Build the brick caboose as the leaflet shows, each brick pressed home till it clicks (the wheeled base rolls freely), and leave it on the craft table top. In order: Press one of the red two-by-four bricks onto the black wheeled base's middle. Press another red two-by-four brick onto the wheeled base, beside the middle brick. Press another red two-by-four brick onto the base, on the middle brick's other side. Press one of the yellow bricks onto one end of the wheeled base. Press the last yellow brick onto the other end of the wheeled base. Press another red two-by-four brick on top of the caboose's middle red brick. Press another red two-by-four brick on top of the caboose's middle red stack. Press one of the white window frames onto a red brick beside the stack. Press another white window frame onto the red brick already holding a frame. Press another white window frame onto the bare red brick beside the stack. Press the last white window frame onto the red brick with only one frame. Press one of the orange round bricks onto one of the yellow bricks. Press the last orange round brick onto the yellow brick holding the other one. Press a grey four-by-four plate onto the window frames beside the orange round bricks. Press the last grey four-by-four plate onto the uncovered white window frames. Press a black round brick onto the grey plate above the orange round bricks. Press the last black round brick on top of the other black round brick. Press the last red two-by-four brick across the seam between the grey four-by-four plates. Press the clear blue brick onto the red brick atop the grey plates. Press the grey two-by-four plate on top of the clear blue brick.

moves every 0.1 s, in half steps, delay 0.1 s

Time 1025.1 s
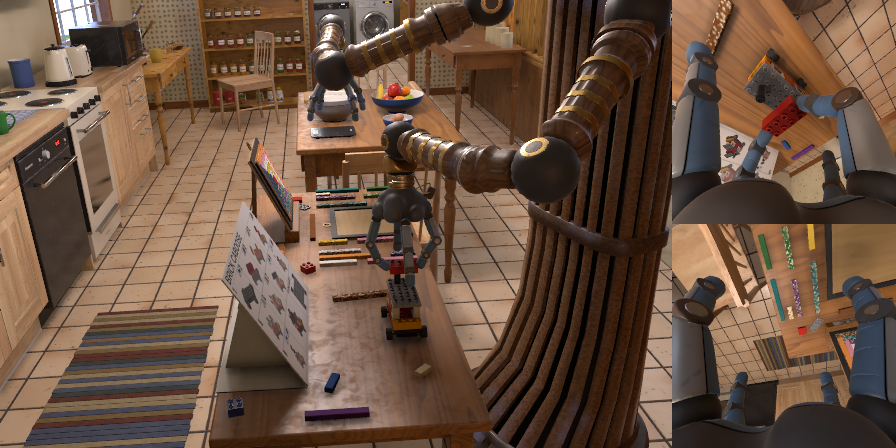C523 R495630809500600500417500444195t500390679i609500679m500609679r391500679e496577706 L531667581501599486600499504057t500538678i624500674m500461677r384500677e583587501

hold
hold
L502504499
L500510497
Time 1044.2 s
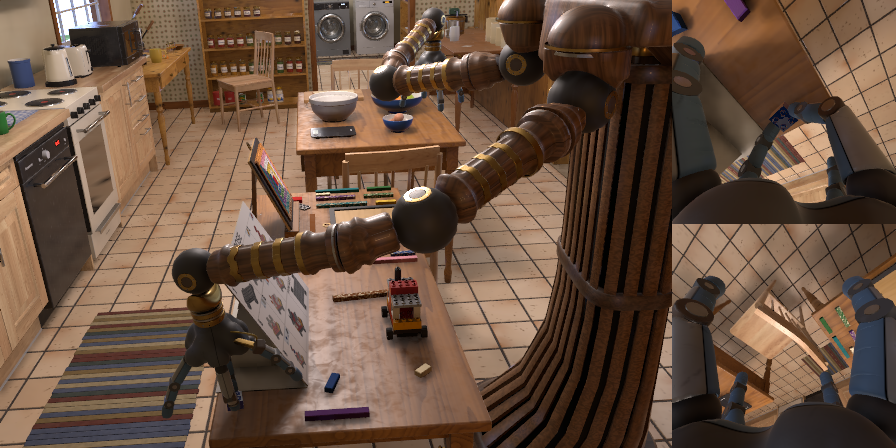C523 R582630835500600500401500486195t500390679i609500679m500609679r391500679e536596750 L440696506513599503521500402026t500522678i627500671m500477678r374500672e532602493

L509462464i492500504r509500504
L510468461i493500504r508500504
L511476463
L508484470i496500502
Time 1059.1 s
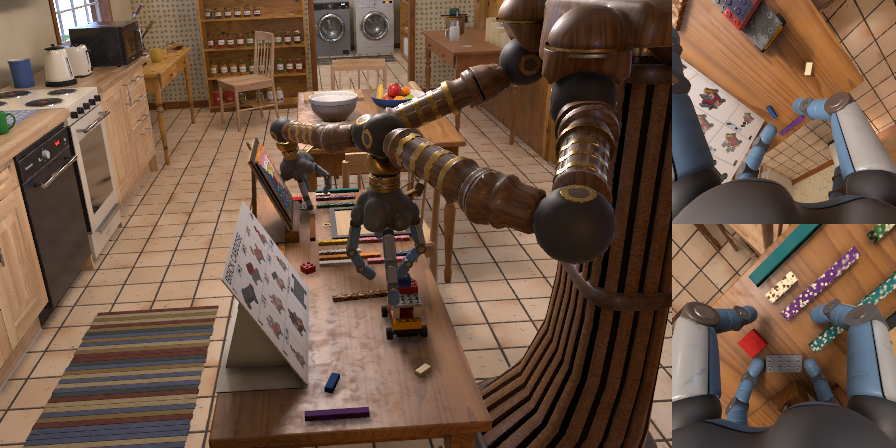C523 R466700788524593529514527405105t500437679i562500679m500562679r438500679e520619692 L518650540500600501600500503041t500530679i645500658m500470678r354500658e579591456

Rt500503500i497500500m500497500r503500500
Rt500509500i492500500m500492500r508500500
Rt500512500i488500500m500488500r512500500
Rt500512500i488500500m500488500r512500500
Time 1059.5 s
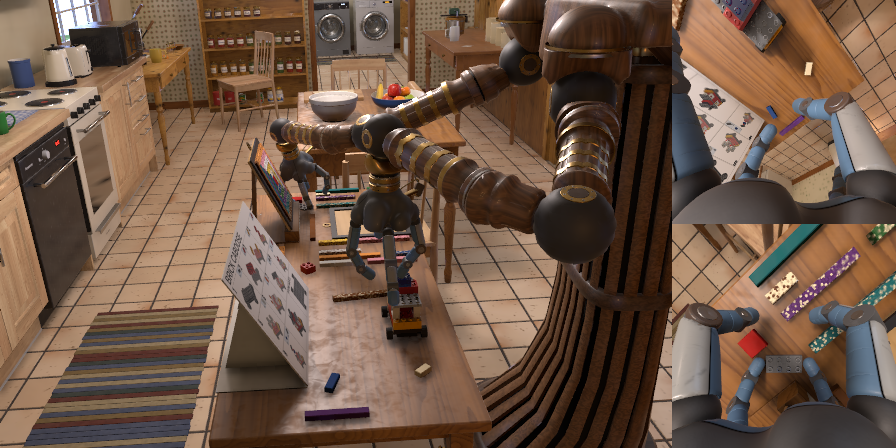C523 R466700788524592529514527405091t500445679i556500679m500556679r444500679e520620692 L517650540500600501600500503041t500530679i645500658m500470678r354500658e579591456

Rt500513500i488500500m500488500r512500500
Rt500512500i488500500m500488500r512500500
Rt500501499i498500499m499497499r503501499
Rt500499498i497500498m498494497r506503497
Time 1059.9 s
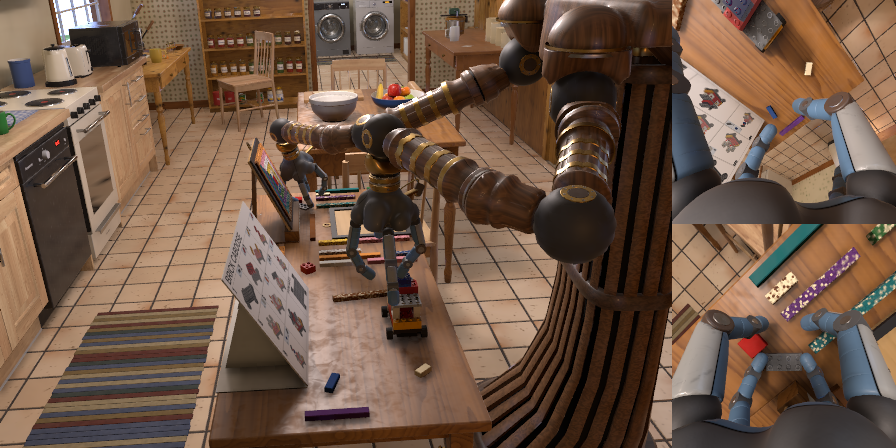C523 R466700788524592530514527405070t500458679i543500679m503548680r452497680e520620692 L518650540500600501600500503041t500530679i645500658m500470678r354500658e579591456

Rt500501497i495500496m497490495r510503495
Ri494500497
Rt500503499
hold
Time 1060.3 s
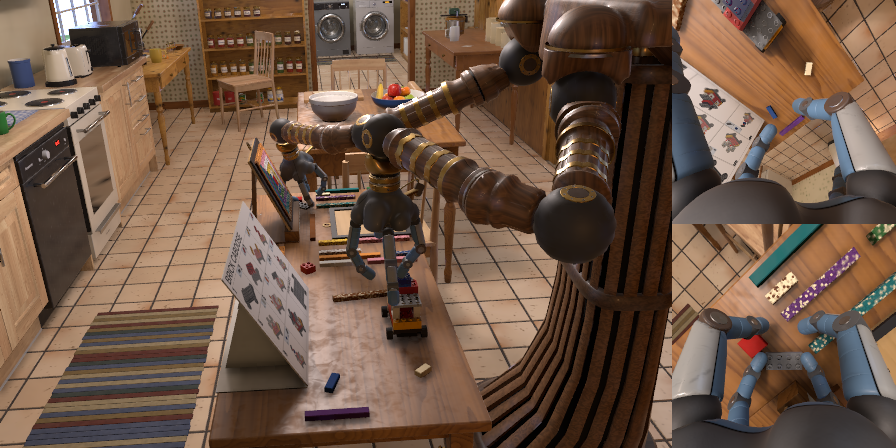C523 R466700788524592530514527405068t500459676i539500675m505547678r453495678e520620692 L518650540500600501600500503041t500530679i645500658m500470678r354500658e579591456

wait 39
R503496500
R503490500
R501482502
R501476502
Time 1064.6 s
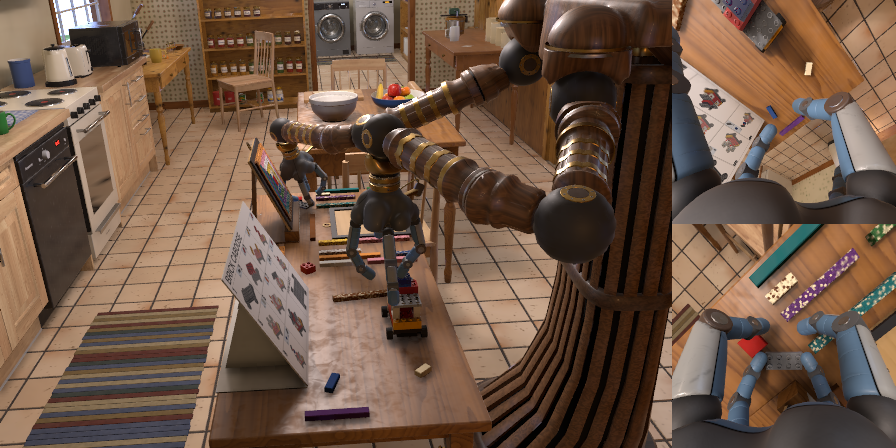C523 R466699788524592530514527405068t500459676i538500675m505547678r453495678e520619691 L517650540500600501600500503041t500530679i645500658m500470678r354500658e579591456

R503468500
R503464500
R503462500
R503466500
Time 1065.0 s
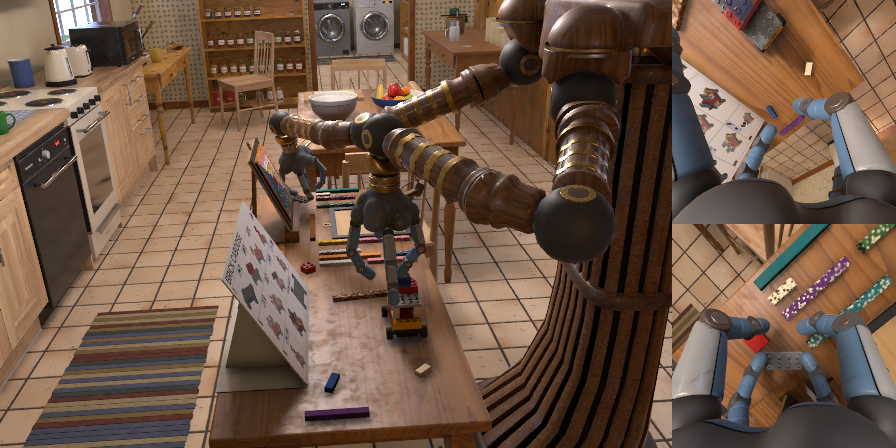C523 R466692788524593530514527405068t500459676i538500675m505547678r453495678e518617689 L518650540500600501600500503041t500530679i645500658m500470678r354500658e579591456

R503474500e493484500
R501482502
hold
R503498500
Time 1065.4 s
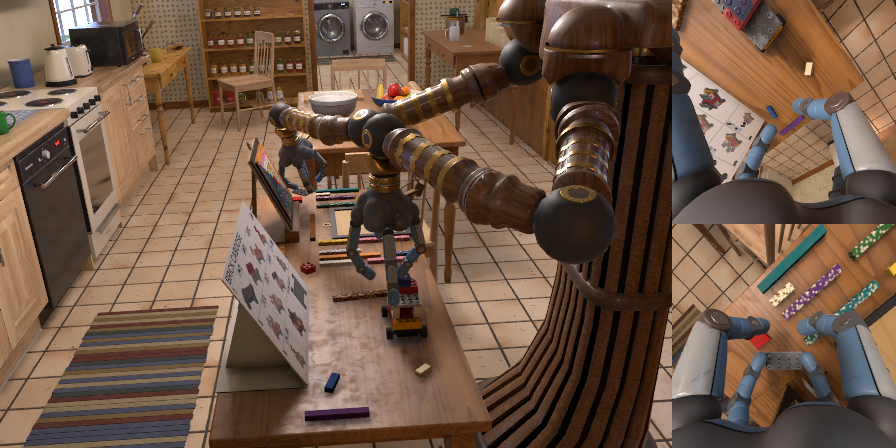C523 R466687788524593529514527405068t500459676i538500675m505547678r453495678e517615688 L518650540500600501600500503041t500530679i645500658m500470678r354500658e579591456

hold
hold
hold
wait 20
R517498493498504501500
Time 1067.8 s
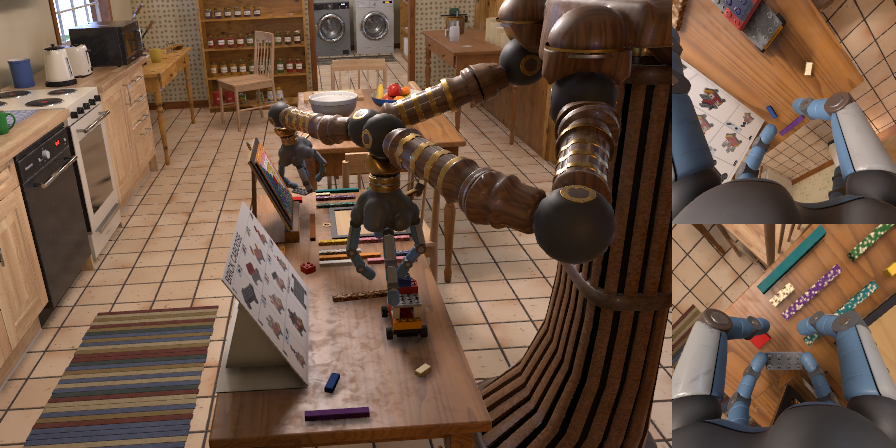C523 R466687788524592530514527405068t500459676i538500675m505547678r453495678e517615689 L518650540500600501600500503041t500530679i645500658m500470678r354500658e579591456

R532500483500508503500
R545502466500512503500
R552502449498518501500
R554502430499522498500e510516431
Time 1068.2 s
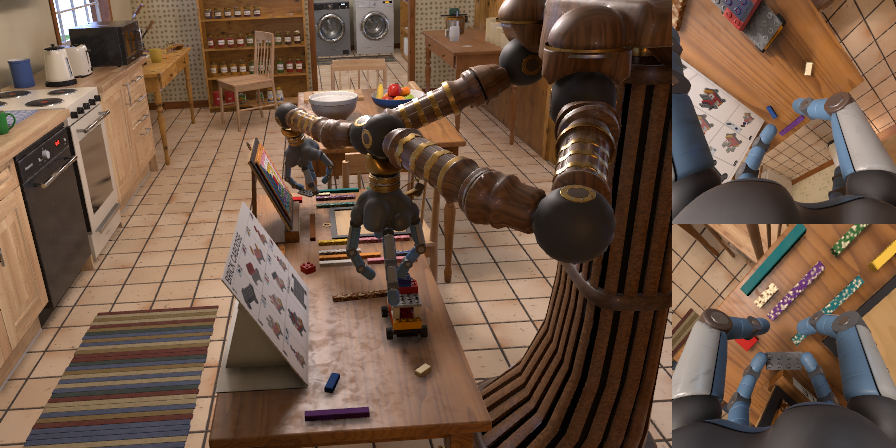C523 R473687782524593527507526404068t500459676i538500675m505547678r453495678e518618681 L518650540500600501600500503041t500530679i645500658m500470678r354500658e579591456

R552502414499526498500e512512423
R541500402497528500500e515508421
R531500398497528500500e517508427
R522502396497528500500e518504431
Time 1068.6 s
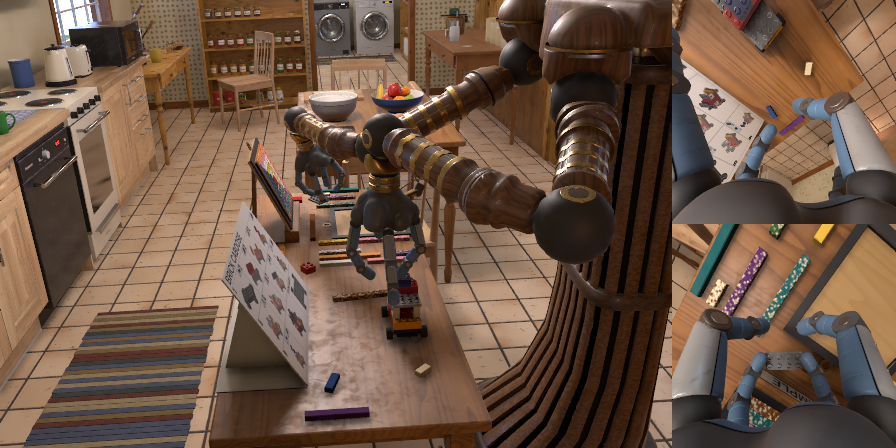C523 R484688760528594521485526405068t500459676i538500675m505547678r453495678e523622659 L518650540500600501600500503041t500530679i645500658m500470678r354500658e579591456

R517502395497528500500e518498431
R514500395497528500500e517494434
R511498394497526500500e520492435
R510498393497526500500e521490436
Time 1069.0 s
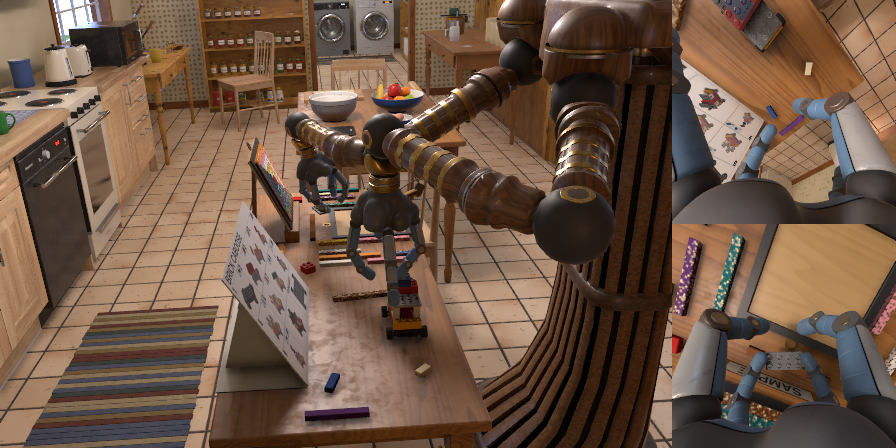C523 R487688736530594515466525409068t500459676i538500675m505547678r453495678e528622642 L517650540500600501600500503041t500530679i645500658m500470678r354500658e579591456

R510498393497528500500e522488438
R513498393497528502500e525486438
R511498394497528502500e528484439
R514498395497528500500e529484440
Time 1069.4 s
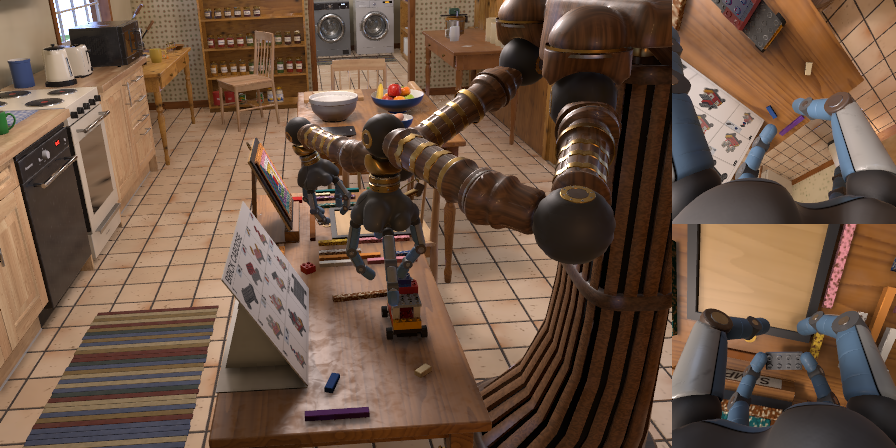C523 R489688712530595508448523418068t500459676i538500675m505547678r453495678e534619627 L517650540500600501600500503041t500530679i645500658m500470678r354500658e579591456

R516498394497526500500e531484439
R517498392498526501500e537482437
R518498394498528501500e541484440
R522498396498528501500e542480441
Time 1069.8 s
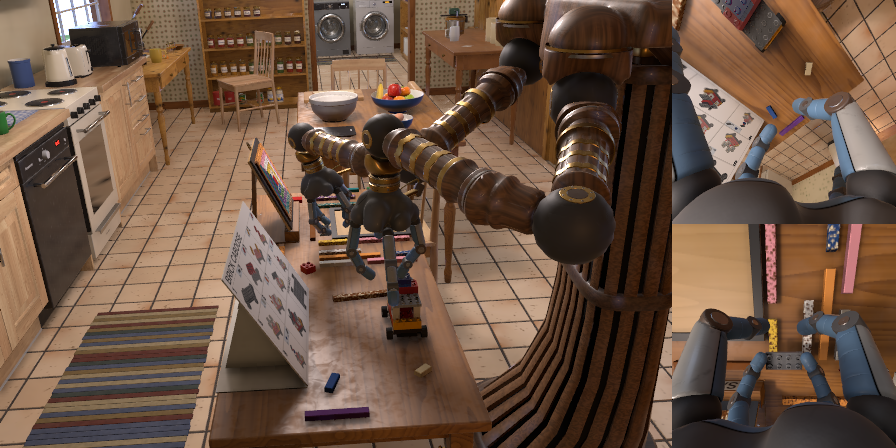C523 R493688689530595501432522430068t500459676i538500675m505547678r453495678e543616613 L517650540500600501600500503041t500530679i645500658m500470678r354500658e579591456

R522500396498524501500e543474440
R524500395498518501500e538448436
R525502397497512500500e542450438
R527504396499506498500e552474446
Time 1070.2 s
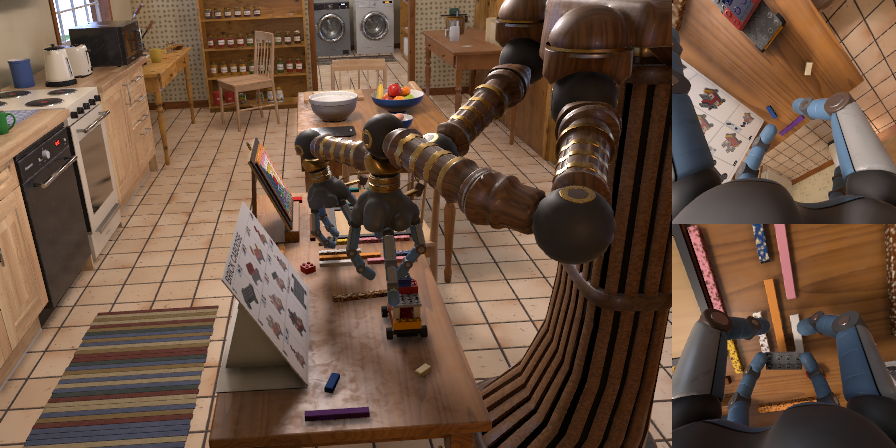C523 R497688668528596497423521440068t500459676i538500675m505547678r453495678e551610602 L518650540500600501600500503041t500530679i645500658m500470678r354500658e579591457

R527510400500502500500e560488450
R528514407e556492458
R526520418
R521528439
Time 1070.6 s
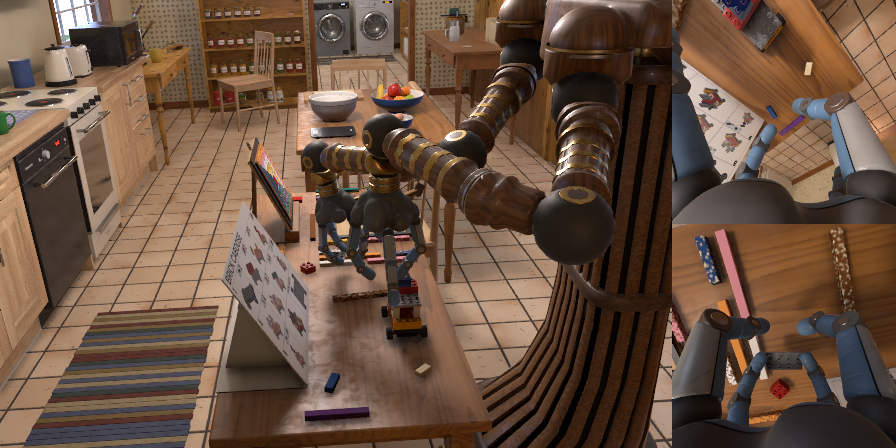C523 R503692644528596497421521442068t500459676i538500675m505547678r453495678e567606588 L518650540500600501600500503041t500530679i645500658m500470678r354500658e578591457

R513530459
R507526478
R504518492
R503508498
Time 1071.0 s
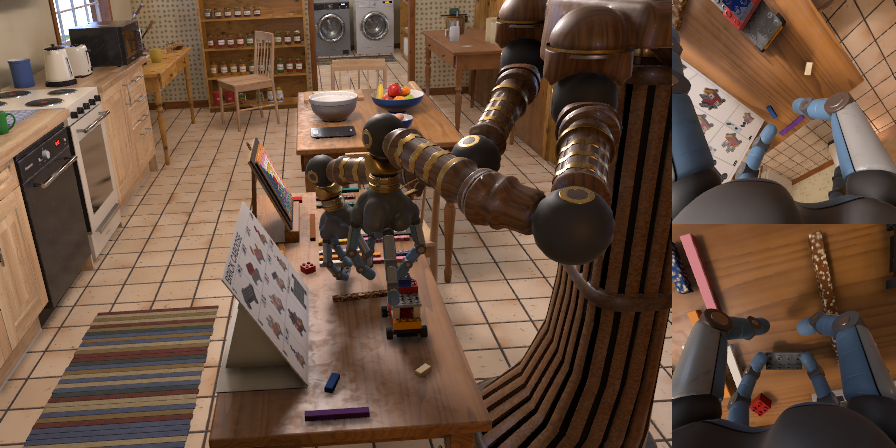C523 R505697638529596497422521442068t500459676i538500675m505547678r453495678e571608587 L517650540500600501600500503041t500530679i645500658m500470678r354500658e578591457

hold
hold
R502498503
hold
hold
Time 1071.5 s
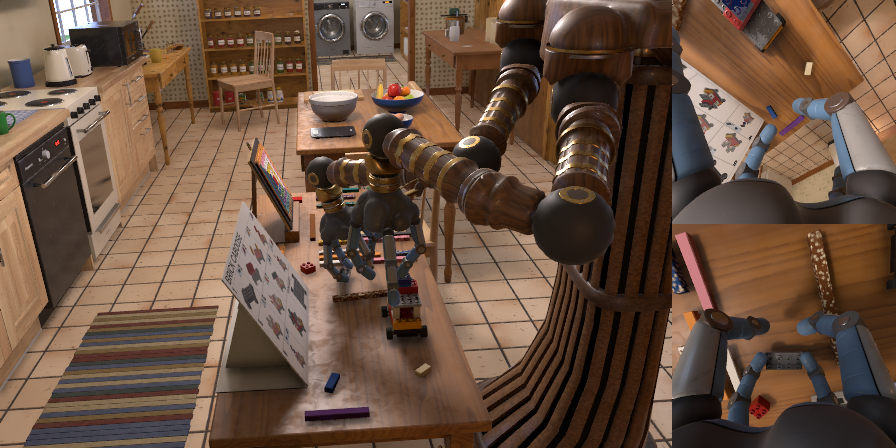C523 R505698638529596496422521442068t500459676i538500675m505547678r453495678e571609587 L518650540500600501600500503041t500530679i645500658m500470678r354500658e578591457

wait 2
R500498503
hold
R501500502
hold
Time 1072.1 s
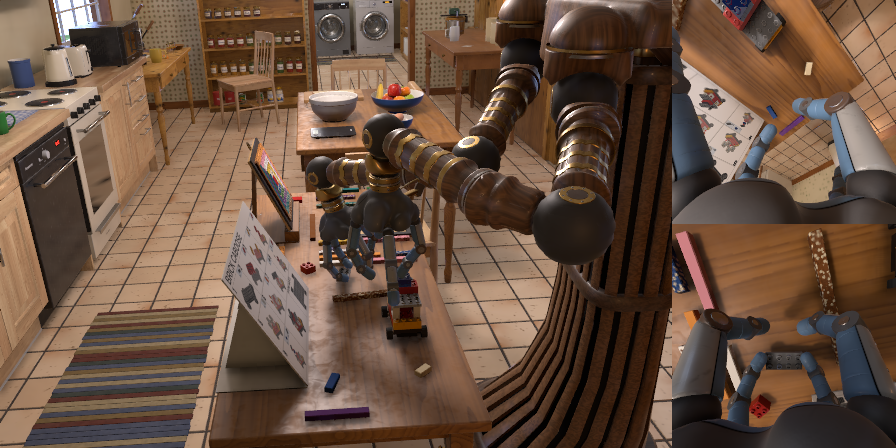C523 R505698638529596496422521442068t500459676i538500675m505547678r453495678e571609587 L518650540500600501600500503041t500530679i645500658m500470678r354500658e578591457

hold
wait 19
R503502500
R503506500
R503510500497502500500
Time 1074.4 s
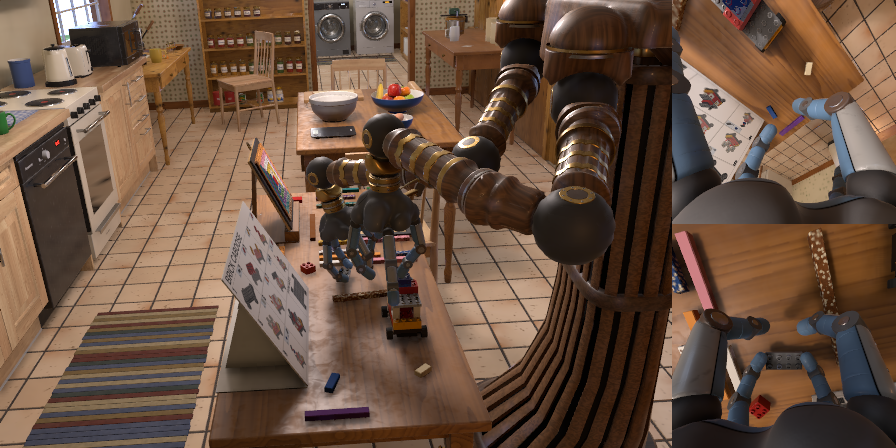C523 R505698638529596496422521442068t500459676i538500675m505547678r453495678e571609587 L518650540500600501600500503041t500530679i645500658m500470678r354500658e578591457

R504512502
R504508502
R503504500
R501504502
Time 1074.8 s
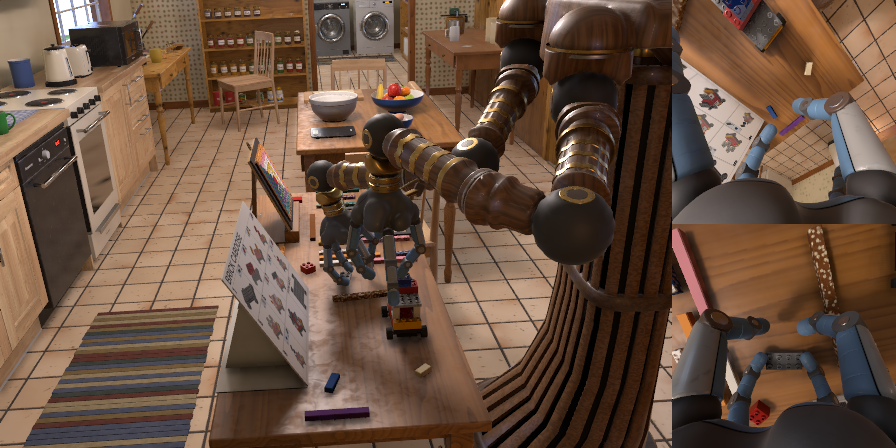C523 R505700638529596495421521442068t500459676i538500675m505547678r453495678e571610588 L517650540500600501600500503041t500530679i645500658m500470678r354500658e578591457

R502506503
hold
R501500502m496492498r508504498
Rt500494501i506500502m496498499r502504499
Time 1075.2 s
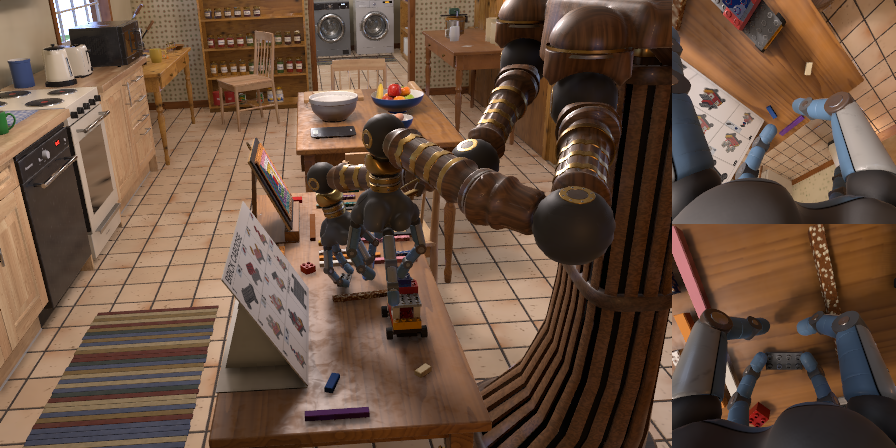C523 R505702638529596495421521442068t500459676i538500675m505547678r453495678e571610588 L517650540500600501600500503041t500530679i645500658m500470678r354500658e578591457

Rt500484503i517500504m496509501r491504501
Rt500479502i524500503m496517501r483504501
Rt500483501i520500502m496517501r483504501
Rt500491500m497513500r487503500
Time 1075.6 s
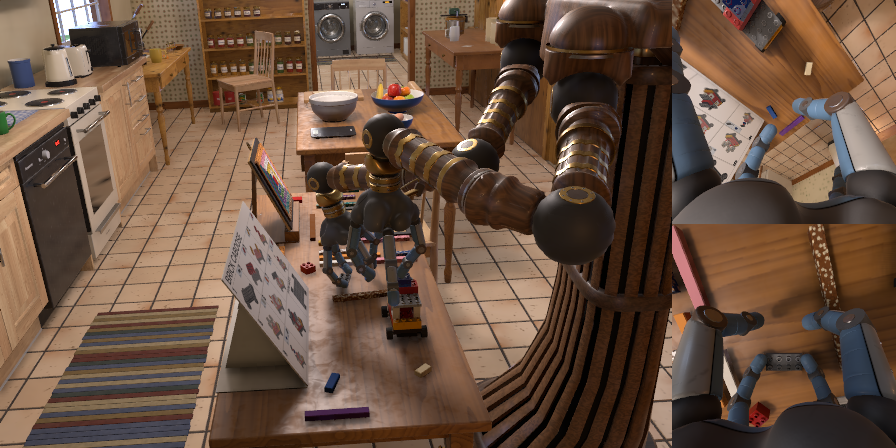C523 R505701638529596495421521442094t500442679i556500679m502556678r444498678e571610588 L518650540500600501600500503041t500530679i645500658m500470678r354500658e578591457

Rm498509500r491503500
Rm498507501r493502501
Rm498506501
Rm498506501
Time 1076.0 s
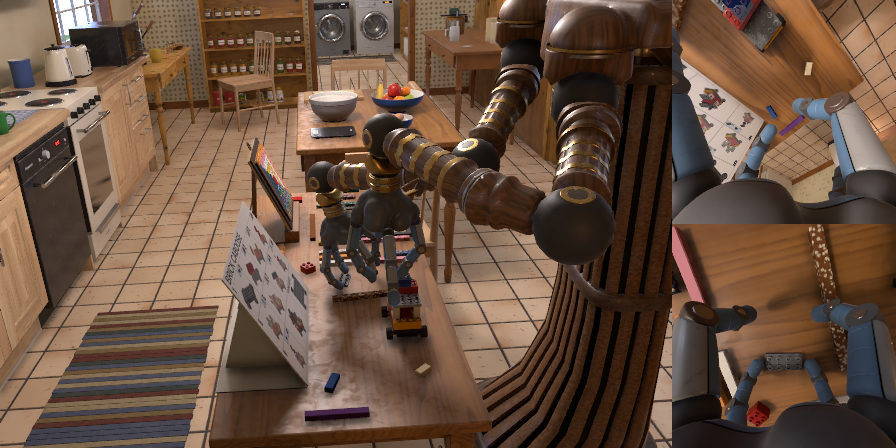C523 R505701638528596495421520442108t500436679i563500679m500564678r436500678e571610588 L518650540500600501600500503041t500530679i645500658m500470678r354500658e578591457

Rr495502501
hold
Rm499505501r495502501
Lm500499501
Lt500511504m500488504
Rm499505502 Lt500534508m500463508
Lt500557506m500441504
Lt500558499m500439498
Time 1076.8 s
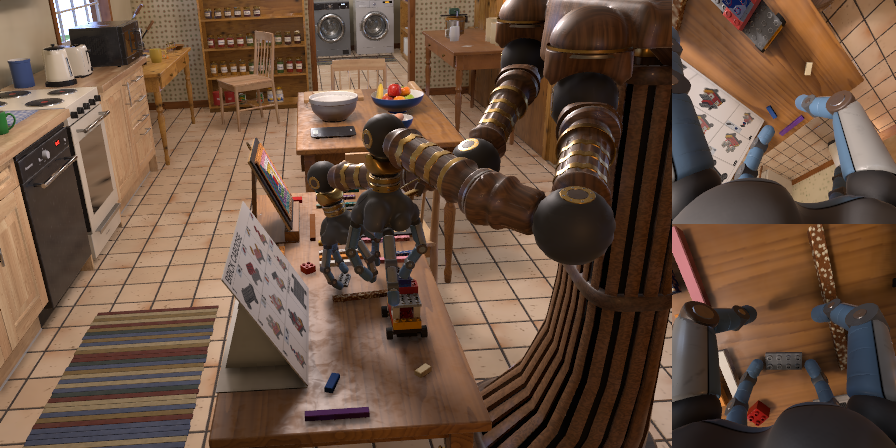C523 R505701638528596495421520442108t500436679i563500679m500564679r436500679e571610588 L518650540500600501600500503083t500552685i645500658m500449685r354500658e578591457

Lt500545493m500452493
Lt500525493
Rr496501501 Lt500513495
Lt500505498
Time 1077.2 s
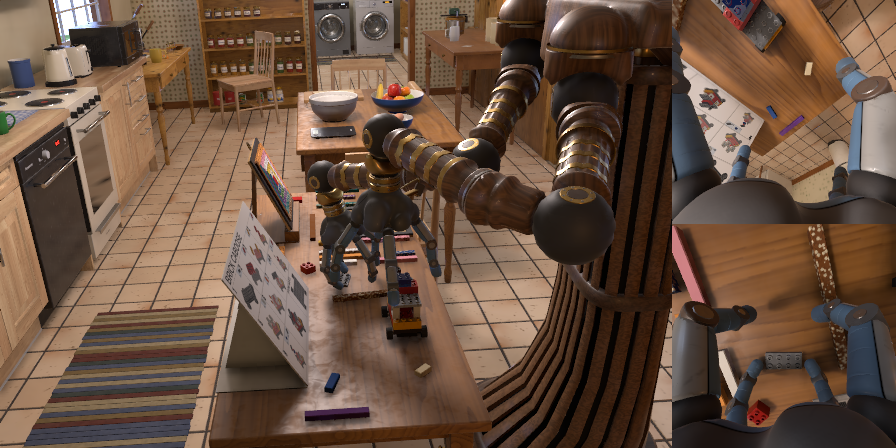C523 R505701638528596495421520442108t500436679i563500679m500564679r435500679e571610588 L518650540500600501600500503195t500607680i645500658m500393680r354500658e578591457

Rr497501501
Rm499505500
hold
hold
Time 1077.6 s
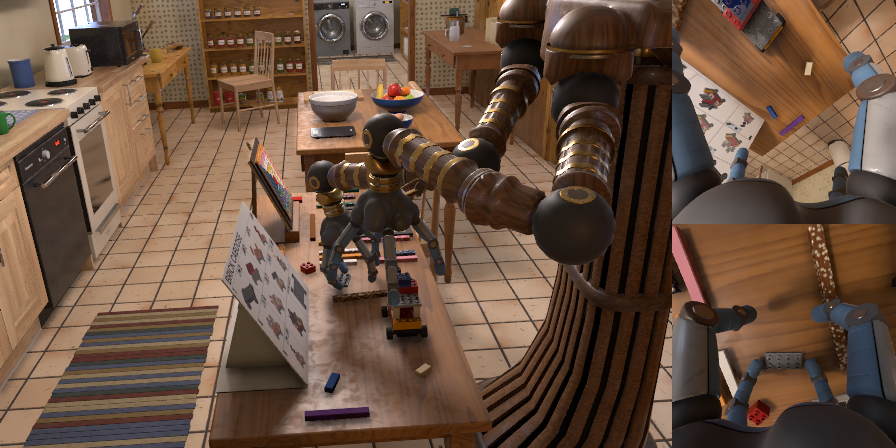C523 R505701638528596495421520442108t500436679i563500679m500564679r435500679e571610588 L518650540500600501600500503195t500610679i645500658m500391679r354500658e578591457

Lt500496500m500502499
R503500500e492496503 L501500509500502500500t500490500m500508499
R503492500e493490500 L498502518500508500500t500487500m500511499
R502478503r498501500e493484497 L495504528498512501500t500489500m500512500
R503458508m500498500r502500499 L495506535498516501500t500493500m500512500
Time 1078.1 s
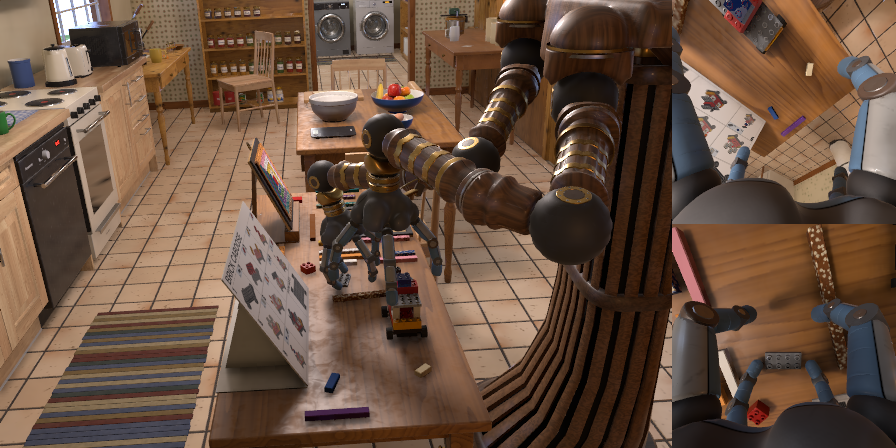C523 R505700638528596495421521442112t500436679i563500679m499568679r433501680e571608587 L517651543500600501600500499179t500599679i645500658m500400679r354500657e575591458

R509434523500500503500m501496500r503499499 L494506543500520500500t500495500m500513500
R517420542501498504500 L493508549500522500500t500495500m500512500
R524430566502498506500e493480497 L492508552500522500500t500494500m500512500
R529446583501500504500e482488505 L492508552500522500500t500493500m500512500
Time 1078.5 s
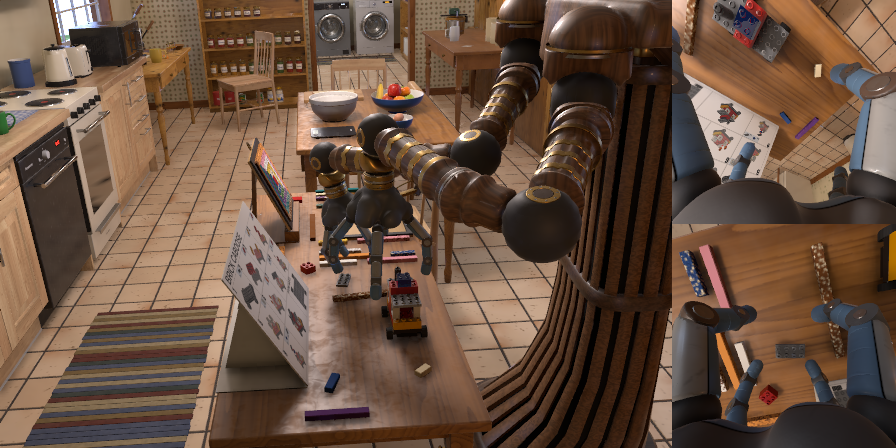C523 R507685644526597496421518442109t500436679i563500679m500565679r435500679e571603585 L515653552500600500599500483156t500591679i645500658m500415679r354500657e564592463

R534464593501500504500e476504514 L490508551500524500500t500492500m500512500
R536476600502500503500e471512521 L490508551500524500500t500492500m500512500
R535482602502500503500e466514524 L492508552501522502500t500492500m500512500
R535486602502500506500e462518529 L492510552501522502500t500492500m500512500
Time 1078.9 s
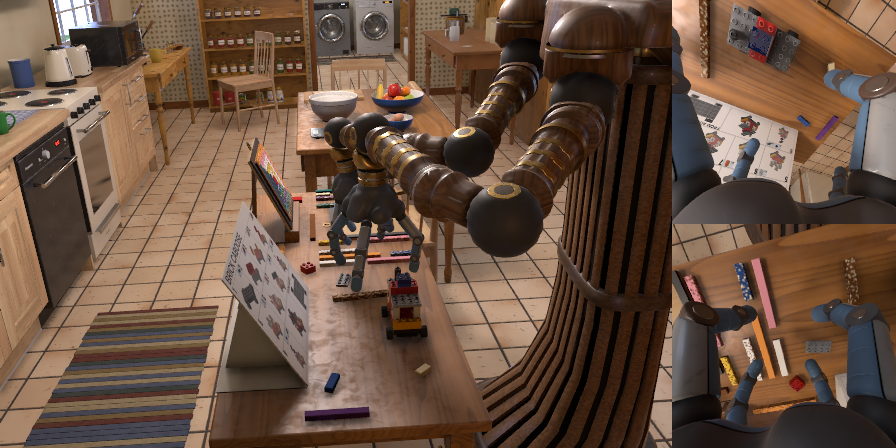C523 R514678665522598496420515442109t500436679i563500679m500565679r435500679e565604589 L512655563500600500594500466133t500581679i645500658m500429679r354500657e554593470

R537490601502498506500e458518534 L491510550500524500500t500491500m500512500
R537492601503498505500 L491508550500524500500t500491500m500512500
R535492602503500505500 L491508550501522502500t500490500m500512500
R537492601501500504500 L492508552501522502500t500488500m500512500
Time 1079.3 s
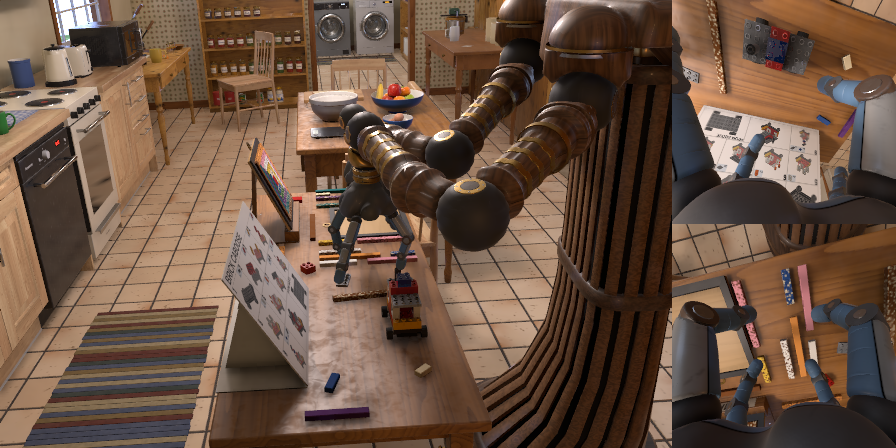C523 R521676687517599497420512441109t500436679i563500679m500565679r435500679e555609598 L510657574500600500586500450108t500570679i645500658m500443679r354500658e544594478

R537492601501500504500 L492508552500524500500t500488500m500512497e459498536
R535492602502500506500 L491508550500524500500t500488500m500512492
R535492602502500506500e432490567 L491508550500522500500t500488500m500511489
R537492601502500506500e426468569 L491510550501522502500t500488499m500505493
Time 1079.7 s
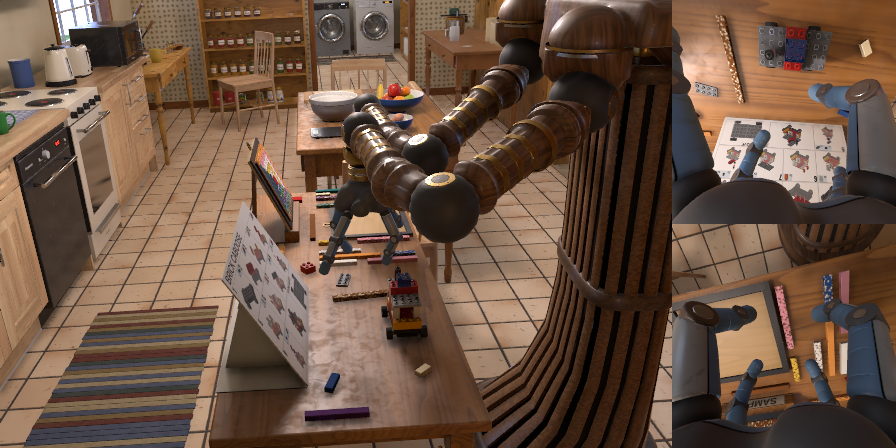C523 R528674707513599497420509441109t500436679i563500679m500565679r435500679e545613609 L508659583500600500577500437082t500558679i645500658m500456676r354500658e537593484

R536492600502500506500e433484579 L492510552501522502500t500488494m500504494
R537492601503500505500e445508585 L492510552500522500500t500488489m500502496
R535492602503500505500e451514591 L491508550500524500500t500492492
R535492602502500506500e454512601 L491508550501524502500t500495494
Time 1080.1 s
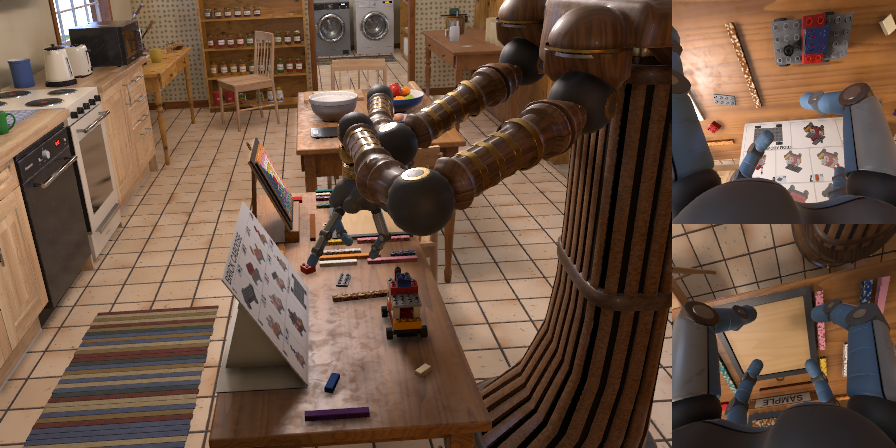C523 R536673731509600498420506441109t500436679i563500679m500565679r435500679e527610633 L505662596501600500563499423056t500540671i645500658m500464666r354500658e527594496

R537494601502500506500e459512602 L491508550501522502500t500496497m500501500
R537496601503500508500e466512605 L491508550501522502500t500497500i498500502m500505498r503500502
R536498600503500508500e473510607 L491508550501522502500t500499499i501500500m501500500r499500500
R536500600502500506500e478508608 L491508550500524500500i500500501m500502499r499500500
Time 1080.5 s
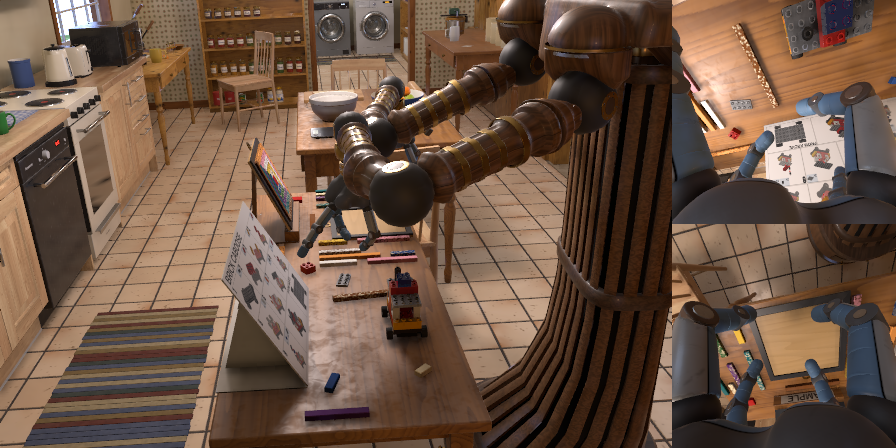C523 R543671754503600499420502441109t500436679i563500679m500565679r435500679e519612658 L503664607500600500549500413049t500535668i645500658m500467664r356500659e521594506

R533508592503500505500e488508601 L491510550500524500500t500501498i501500499m500498501
R529516583 L490510549501522502500t500500498
R523524560 L492512547501522502500i501500499
R515528538501500502500 L493514546501522502500m500499500r499500499
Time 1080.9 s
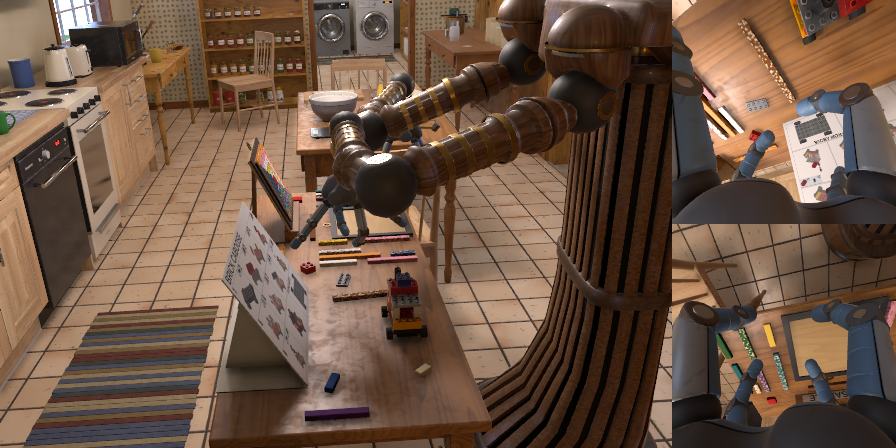C523 R550674773501600499420500441109t500436679i563500679m500565679r435500679e517615677 L500667618500600500532500405050t500535665i643500661m500466665r355500659e516595516

R508524519 L492516545501522502500i503500497
R505516507 L491518543501524502500i504500497
R503506500 L492522540500524500500e485502545
L493526539500522500500i503500497e487504544
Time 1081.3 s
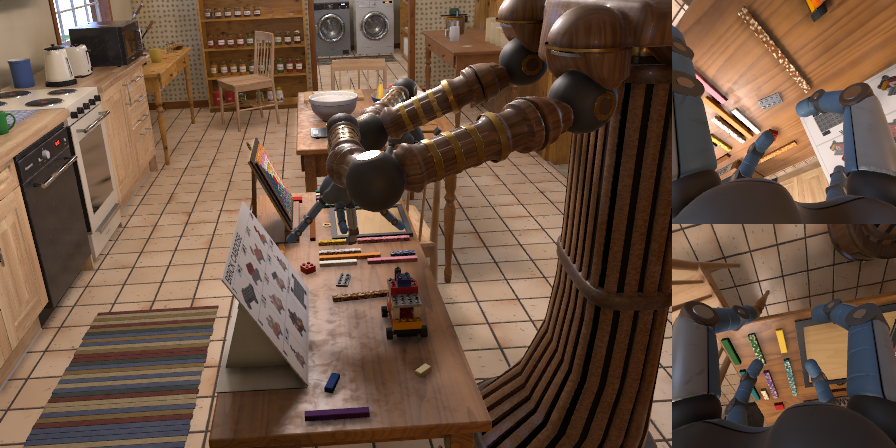C523 R551679778500600499420500440109t500436679i563500679m500565679r435500679e518617680 L498671628500600500515500401050t500535665i644500659m500465665r356500659e512596527

L494532536501522502500i501500499e490510539
L495536531501524502500
L496540525501524502500
L496546522501522502500
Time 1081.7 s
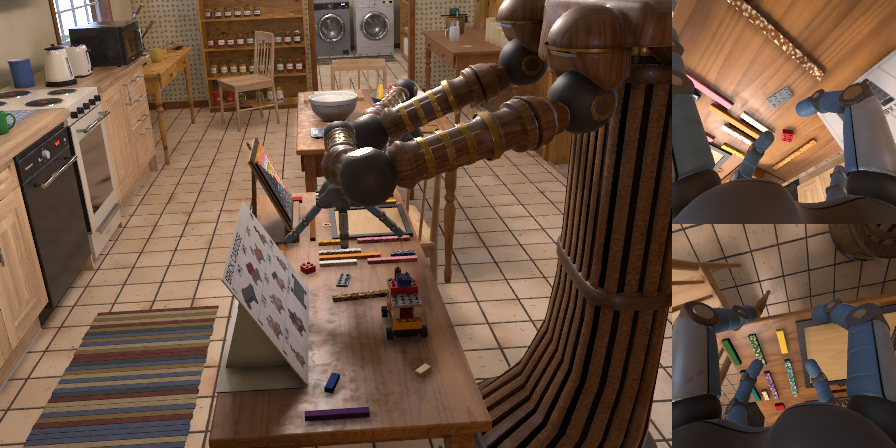C523 R551679778500600499420500440109t500436679i563500679m500565679r435500679e518617680 L496679636500600499496499400050t500535665i646500657m500465665r356500659e511598535

L499550516501518502500
L500550510501512502500
L500544507501506502500e504522512
L501534502e503514508
